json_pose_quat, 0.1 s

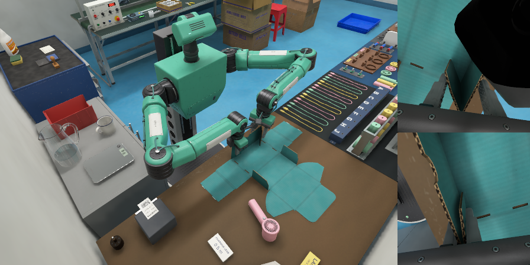R 451 -72 40, 1 6 -100, 99 -15 0, 8. L 461 77 72, 0 -7 -100, -98 -22 2, 51. Base. Camera 912 -649 931, -55 42 -72, 65 76 -5
{"right": {"position": [0.451, -0.072, 0.040], "rotation": [0.021, -0.759, -0.651, -0.024], "gripper": 0.008}, "left": {"position": [0.461, 0.077, 0.072], "rotation": [0.029, 0.780, -0.625, 0.021], "gripper": 0.051}, "base": [0.000, 0.000, 0.000]}

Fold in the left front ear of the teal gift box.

{"right": {"position": [0.452, -0.071, 0.036], "rotation": [0.022, -0.761, -0.648, -0.024], "gripper": 0.000}, "left": {"position": [0.465, 0.083, 0.108], "rotation": [0.029, 0.814, -0.580, 0.016]}}
